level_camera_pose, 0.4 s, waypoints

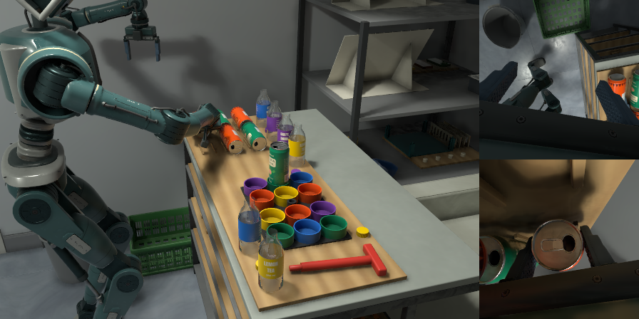R -157 727 1636, -21 61 76, -96 0 -27, 58. L -390 503 1853, -1 100 0, 98 1 -18, 110. Base. Camera 763, -1 46 89, 100 2 0
R461682659479561576404500473058 L402626713499600500598501482110 B500500500

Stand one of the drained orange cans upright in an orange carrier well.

R462676658478563575404499472055
